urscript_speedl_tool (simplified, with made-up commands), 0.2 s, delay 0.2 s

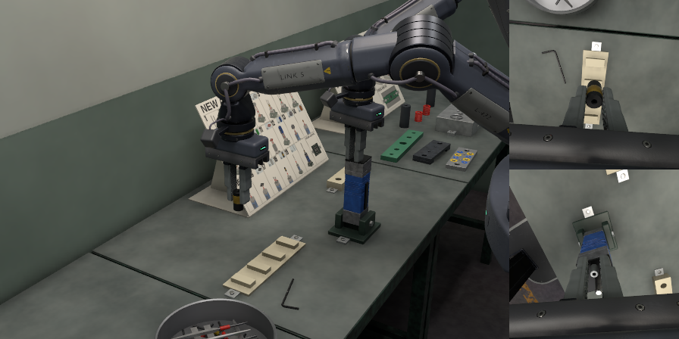R 210 521 1241, 0 100 0, -69 0 73, 14. L -39 512 1030, 0 100 0, -83 0 55, 18. Base. Camera 721, -1 41 91, 100 2 0

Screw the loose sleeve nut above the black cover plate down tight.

right: speedl(in_tool([-0.003, -0.011, 0.000, -0.01, 0.00, -2.13]), a=5)
right: rq_move(223)
left: speedl(in_tool([0.000, 0.000, 0.000, 0.00, 0.00, 0.00]), a=5)
left: rq_move(227)
set_base([0.000, 0.000, 0.00])
